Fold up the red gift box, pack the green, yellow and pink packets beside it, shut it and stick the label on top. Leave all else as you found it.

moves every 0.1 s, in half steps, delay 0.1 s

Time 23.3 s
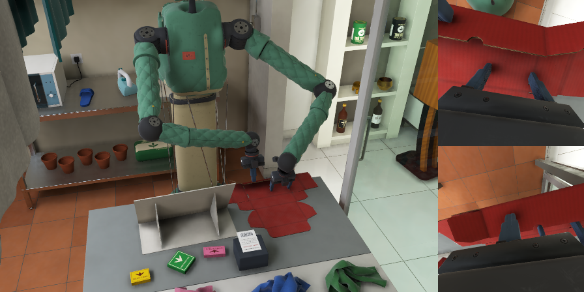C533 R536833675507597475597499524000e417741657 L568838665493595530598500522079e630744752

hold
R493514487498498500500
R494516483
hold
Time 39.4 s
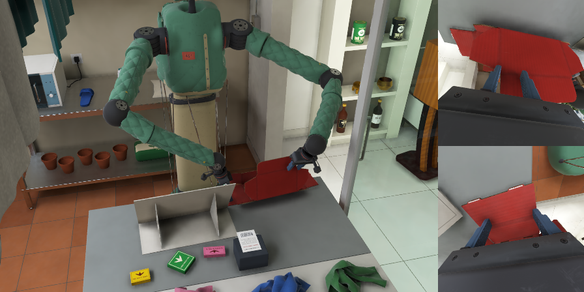C533 R504838654525597506476500597088e384716648 L578801646462585536410474465040e633731746

L489590478459486518500e499552545
L495584487459486508500e501544545
L497574495468490502500e499536535
L497564507482494502500e494530520
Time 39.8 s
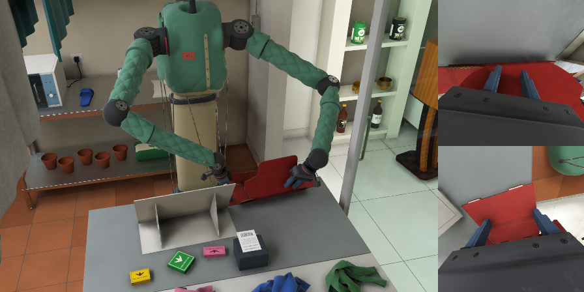C533 R504838654526596506476500597088e384716648 L576821641449586509417454468040e634739755

L492540520502500500500
L487514537520504496500
L483492546534508487500
L482486553541512480500
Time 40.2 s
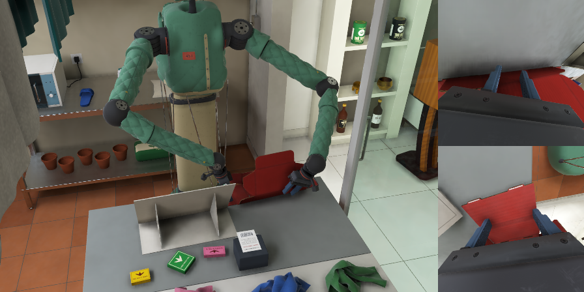C533 R504838654526596506476500597088e384716648 L574829647450586514416457467040e633741754

L482490553536514468500
L482500551527512460500
L479512547516510458500
L482524540509508464500e486498470
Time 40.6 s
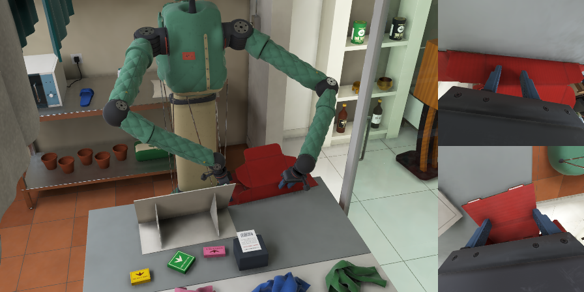C533 R504838654526596506476500597088e384716648 L571828657474589538407487467040e631738747

L487530527504506479500e487502478
L491530516500502492500e487512488
L494524511
hold
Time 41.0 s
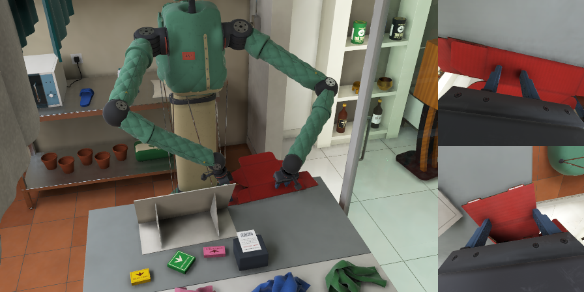C533 R504838654526596506476500597088e384716648 L569832661487591540405500470040e630738745

hold
hold
hold
hold
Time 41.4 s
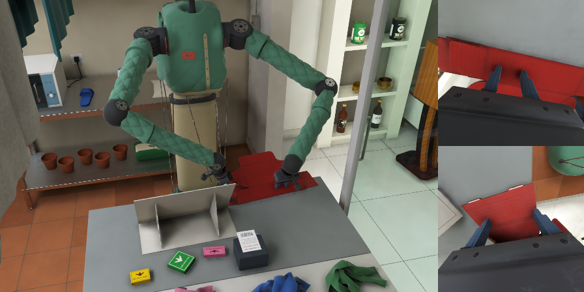C533 R504838654526596506476500597088e384716648 L569832662487590541405500470040e630738745

hold
hold
L496518509
L494520511498498498500
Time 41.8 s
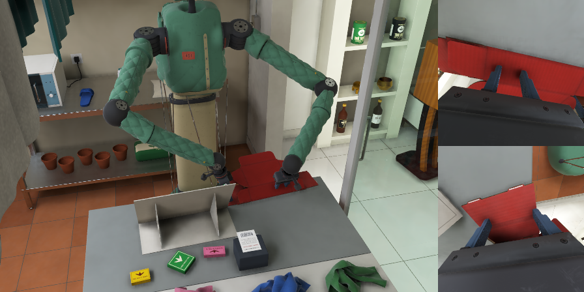C533 R504838654526596506476500597088e384716648 L569832662487590541405500470040e630738745

hold
hold
hold
hold
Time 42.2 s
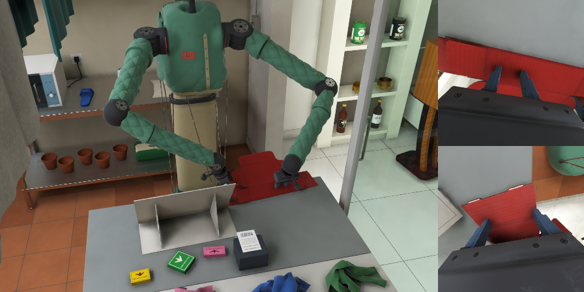C533 R504838654526596506476500597088e384716648 L569832662487590540405500470040e630738745

hold
hold
L496520509
L494520511
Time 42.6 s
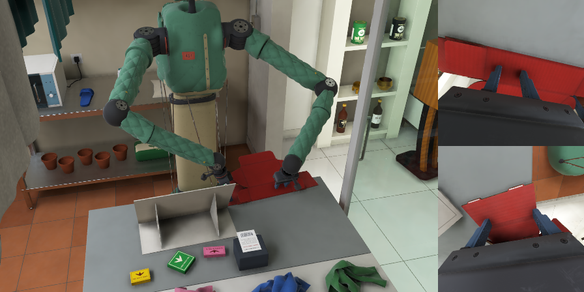C533 R504838654526596506476500597088e384716648 L569833662487591540405500470040e630738745

hold
hold
hold
hold
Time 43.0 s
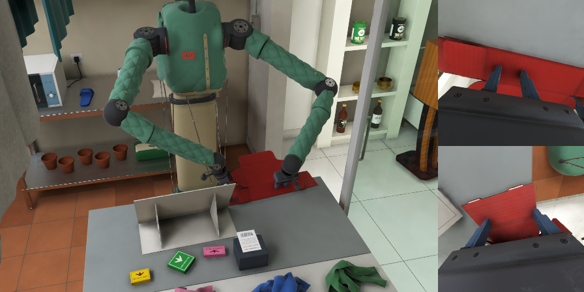C533 R504838654526596506476500597088e384716648 L569833662487591540405500470040e630738745

hold
hold
L494520511
L494522511
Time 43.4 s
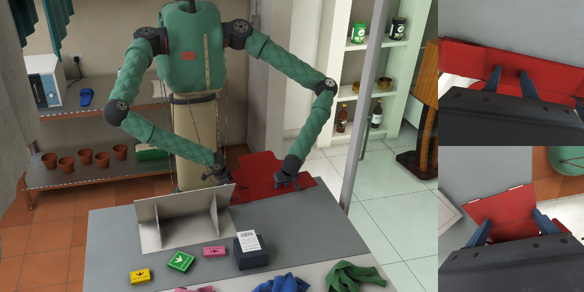C533 R504838654526596506476500597088e384716648 L568833662487591540405500470040e630738745

hold
hold
hold
hold
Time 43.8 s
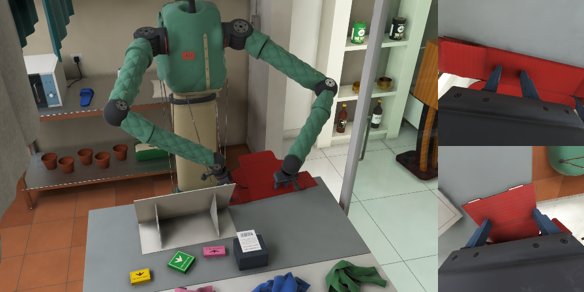C533 R504838654526596506476500597088e384716648 L568833662487591540405500470040e630738745

hold
hold
L494522511
hold
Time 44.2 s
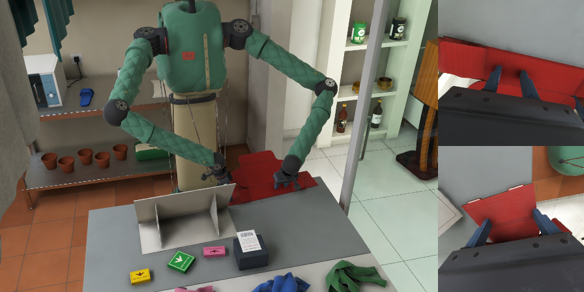C533 R504838654526596506476500597088e384716648 L568833663487590541405500470040e630738745

hold
hold
hold
hold
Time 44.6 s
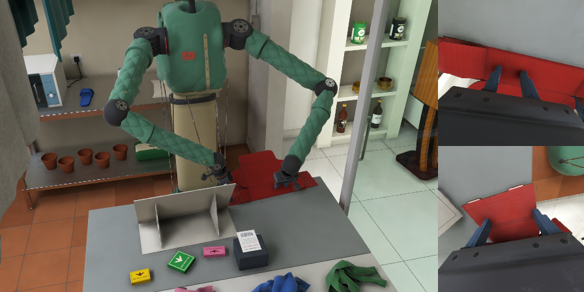C533 R504838654526596506476500597088e384716648 L568833663487590541405500470040e630738745

hold
L494522511
hold
hold
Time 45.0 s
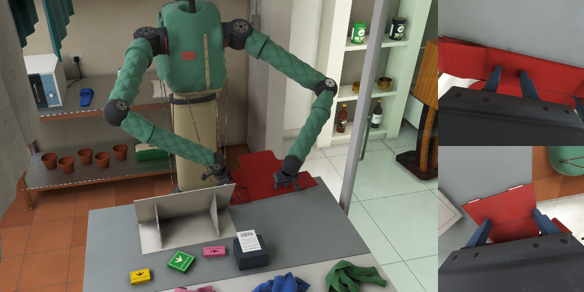C533 R504838654526596506476500597088e384716648 L568833663487590541405500470040e630738745

hold
hold
hold
hold
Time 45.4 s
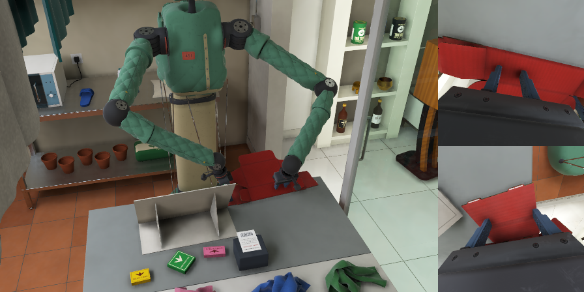C533 R504838654526596506476500597088e384716648 L568834663487590541405500470040e630739745

L494522511
L494524511
hold
hold
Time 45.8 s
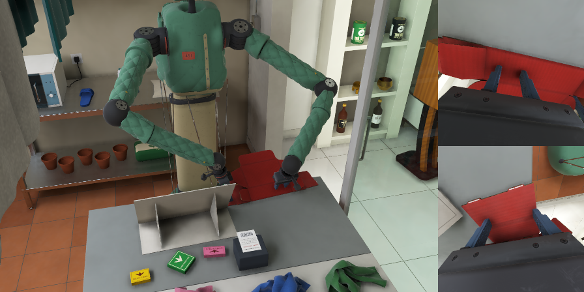C533 R504838654526596506476500597088e384716648 L568834663487590541405500470040e630739745

hold
hold
hold
hold
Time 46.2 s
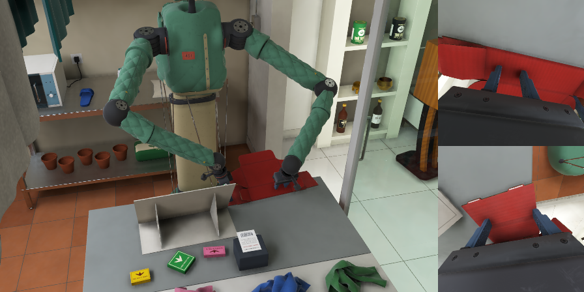C533 R504838654526596506476500597088e384716648 L568834663487590541405500470040e630739745

hold
L494524511
hold
hold
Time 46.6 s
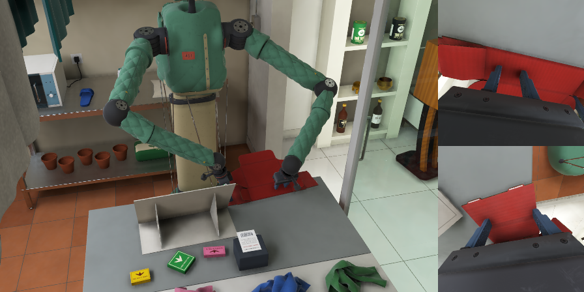C533 R504838654526596506476500597088e384716648 L568834663487590541405500470040e630739745

hold
hold
hold
hold
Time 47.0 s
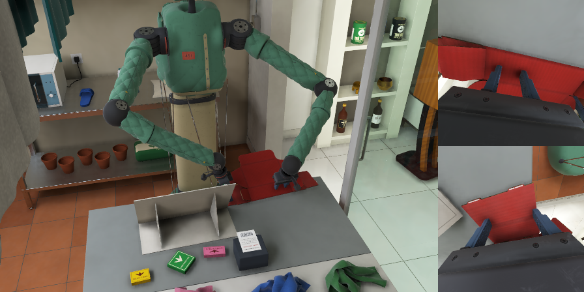C533 R504838654526596506476500597088e384716648 L568834663487590541405500470040e630739745

L498500502502498502500
L502480491507498503500
L507466472513500504500
L511462455515500505500
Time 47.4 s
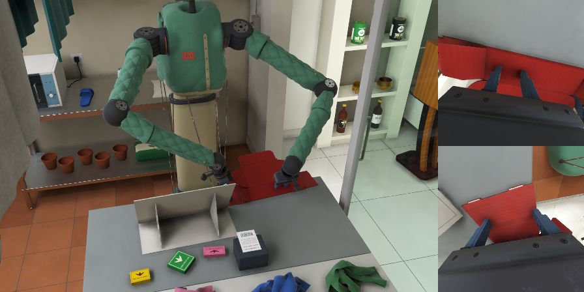C533 R504838654526596507475500597088e384716648 L569831662485588544405500469040e628738742

L517472443515494501500
L522484438511486496500
L525490444509468482500e467496449
L526490456506456470500
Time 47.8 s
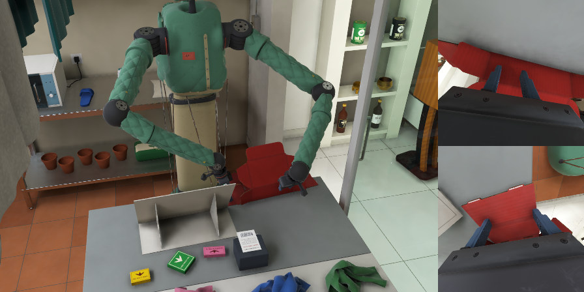C533 R504838654526596507475500597088e384715648 L573827649483584552407504462040e622738733

L517490474502468477500
L505496495500488492500
hold
hold
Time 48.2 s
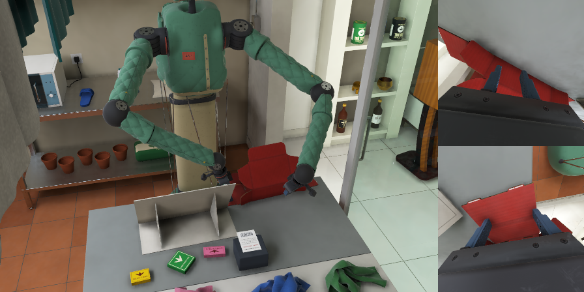C533 R504838654526596507475500597088e384715648 L576826645483585551418516446040e622737731

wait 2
L498500500
L496500499
hold
L498498500
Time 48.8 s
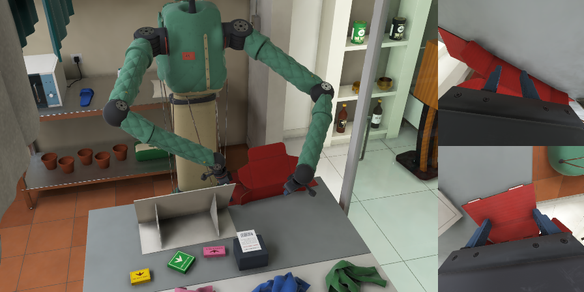C533 R504838654526596507475500597088e384715648 L576826644484585551417516446040e621737731

hold
hold
L510470510489476498510
L524442518481452496500
L536420525474438495500
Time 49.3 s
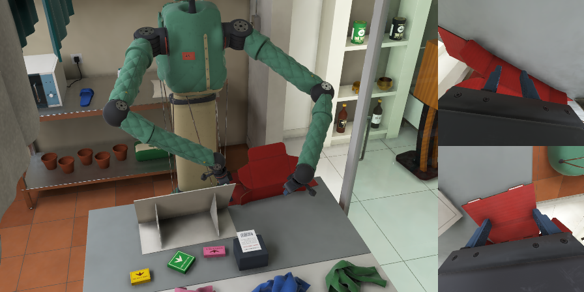C533 R504838654526596507475500597088e384715648 L578822646479587545424514437046e628734739

L534414528473432495500e572456606
L536412525473430495500e566450607
L536414525473428495500e559450612
L527424542467434498500e554452628
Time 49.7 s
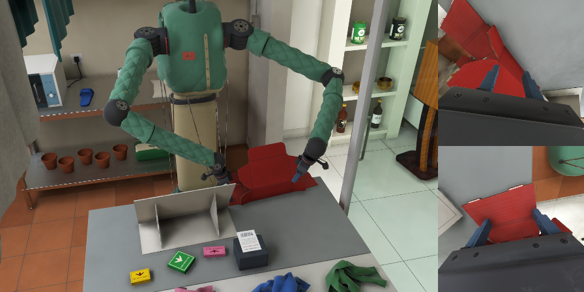C533 R504838654525597506475500597088e384715648 L586805651468594513464501407050e644723764

L518438560464444503500e549448641
L510456578460454506500
L501468587456462507500
L494476593455468509500
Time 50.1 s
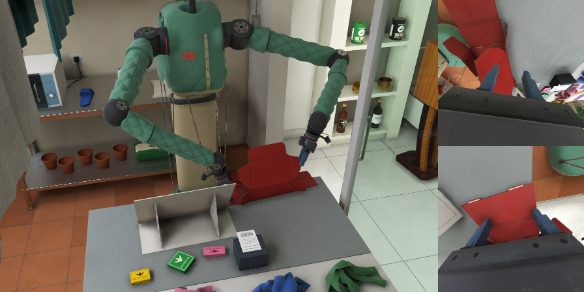C533 R504838654526596506475500597088e384716648 L590793664469591474503474404050e653710796

L492480591457470509500
L488500562465476507500
L481522526473482506500
L478540490486490503500
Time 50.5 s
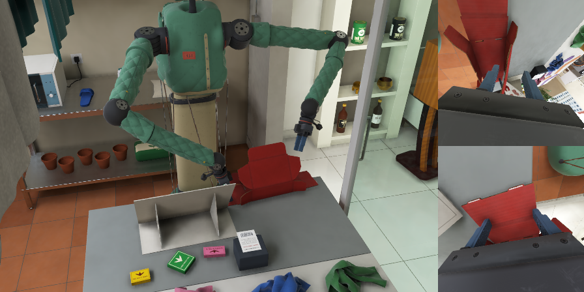C533 R504838654526596507475500597088e384716648 L588792680473578443523448418050e654700815

R492526500500500502500 L480548469
L480548461500500500500
L483542467
L490524480
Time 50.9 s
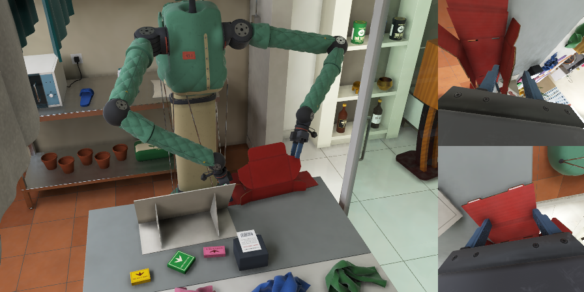C533 R504838654526596507475500597088e384716648 L584802674473575440526445420050e653710807

L495506495
hold
hold
L498498500500500500460
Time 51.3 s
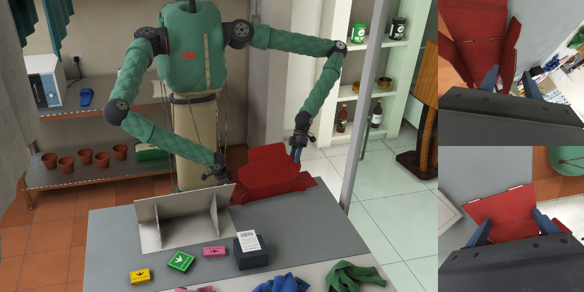C533 R504838654525596506475500597088e384716648 L583804672473575440526445420050e653711807

L498498500500500500460
L498498500500500500460
L496498501500500500467
hold
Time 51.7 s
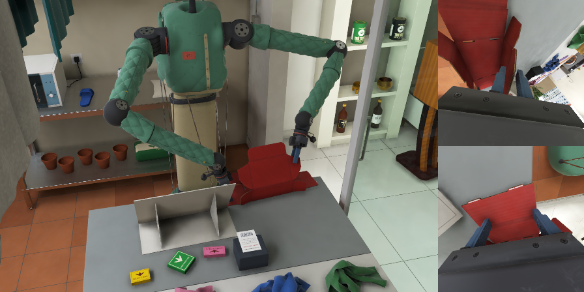C533 R504838654526596507475500597088e384716648 L583804672473575440526445420010e653711806

hold
hold
hold
hold
hold
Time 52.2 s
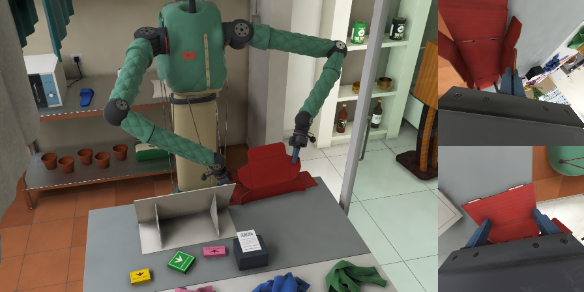C533 R504838654526596507475500597088e384716648 L583804672473575440526446420002e653712806

L500496498502500500500
L504492489517500505500
L508488478533498510500
L509486465547498513500
L513488461554500516500e490522412
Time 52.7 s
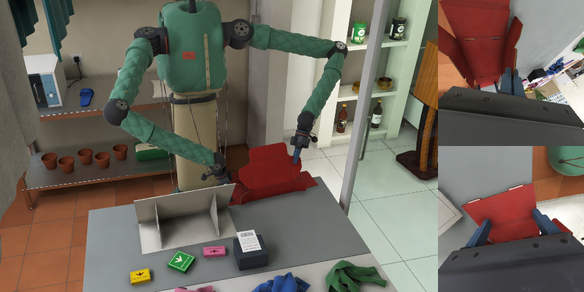C533 R504838654526596507475500597088e384716648 L585802668469582453529461413002e652713798

L512492459558500517500
L514496456561500518500
L511502461558500517500
L509506465554500516500
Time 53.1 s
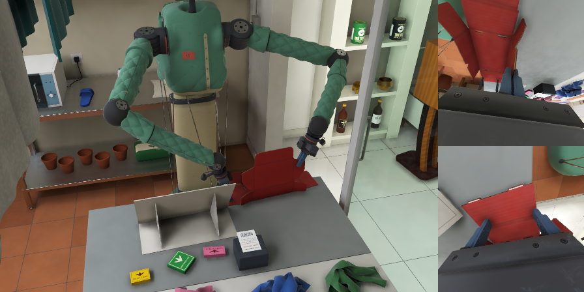C533 R504838654526596507475500597088e384716648 L588801659457589489531503405002e649719778

L505506476539500511500
hold
L496500509495498497500
L494498520480498494500
